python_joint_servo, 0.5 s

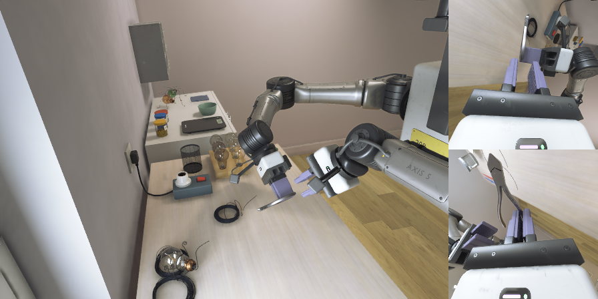R joints 91 34 -96 98 130 -54 44, 499 -19 165, -23 71 -67, -3 -69 -72, 5. L joints 101 41 -94 128 65 -54 122, 472 43 229, 47 -52 -71, 23 -71 67, 23. Torso joints 270. Base. Camera 722 561 605, -12 -89 -44, -98 17 -8
right.servo_j([1.590, 0.595, -1.675, 1.708, 2.276, -0.937, 0.776])
right.gripper.move(0.005)
left.servo_j([1.758, 0.714, -1.644, 2.230, 1.141, -0.948, 2.133])
left.gripper.move(0.023)
torso.move(0.270)
base.move(0.000, 0.000, 0.000)

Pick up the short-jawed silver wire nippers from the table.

right.servo_j([1.592, 0.593, -1.675, 1.707, 2.275, -0.939, 0.778])
right.gripper.move(0.000)
left.servo_j([1.741, 0.694, -1.649, 2.212, 1.112, -0.949, 2.149])
left.gripper.move(0.020)
